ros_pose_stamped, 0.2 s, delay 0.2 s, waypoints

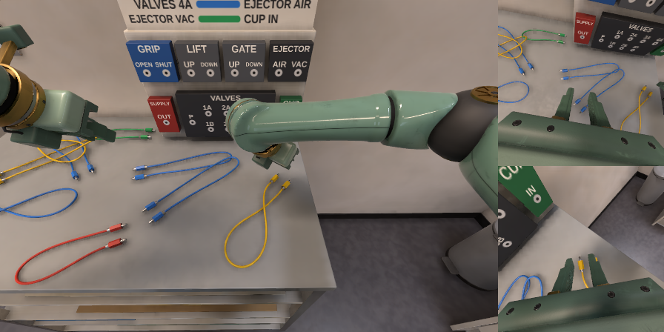R 566 -79 916, 45 -36 -82, -62 -79 1, 28. L 482 270 1058, 58 -5 -82, -10 -100 -1, 28. Base. Head 0 46. Camera 184 1 1286, 69 0 -72, 0 -100 0
right_pose: {position: {x: 0.5659, y: -0.0791, z: 0.9157}, orientation: {x: 0.902, y: -0.310, z: 0.284, w: 0.101}}
right_gripper: {position: 0.0277}
left_pose: {position: {x: 0.4824, y: 0.2702, z: 1.0580}, orientation: {x: 0.952, y: -0.048, z: 0.303, w: 0.012}}
left_gripper: {position: 0.0277}
base: {forward: 0.0000, left: 0.0000, turn_left: 0.000}
head: {pan: 0.000, tilt: 0.803}

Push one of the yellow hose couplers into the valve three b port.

right_pose: {position: {x: 0.5680, y: -0.0736, z: 0.8768}, orientation: {x: 0.900, y: -0.316, z: 0.283, w: 0.100}}
left_pose: {position: {x: 0.4814, y: 0.2699, z: 1.0591}, orientation: {x: 0.953, y: -0.045, z: 0.298, w: 0.013}}
base: {forward: 0.0002, left: 0.0001, turn_left: 0.001}
head: {pan: 0.000, tilt: 0.786}
